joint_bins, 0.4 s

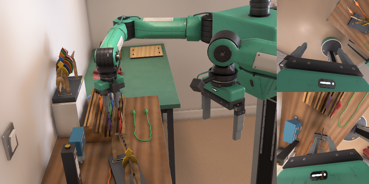R joints 92 41 -92 97 -88 89 -44, 611 -200 216, -1 0 -100, -98 -18 1, 34. L joints 114 62 -96 107 -74 101 -135, 528 348 374, 0 -1 -100, -1 -100 1, 110. Torso joints 710. Camera 1054 951 852, -40 -81 -43, -88 47 -7

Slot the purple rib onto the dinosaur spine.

121 155 126 138 122 122 168 79 128 128 128 128 128 128 128 255 128
